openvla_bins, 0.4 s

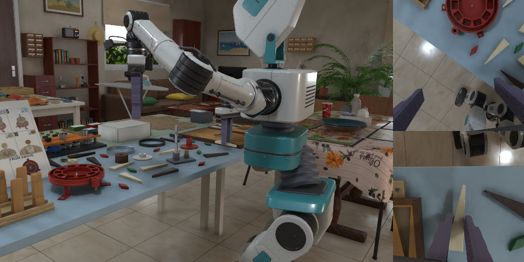R 142 50 1696, -3 98 20, -73 11 -68, 21. L -178 -60 1067, -3 98 20, -11 -20 97, 128. Base. Camera 427, 3 -98 -20

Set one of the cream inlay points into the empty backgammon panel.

138 91 137 124 219 146 24 128 128 128 128 128 128 255 128 128 128
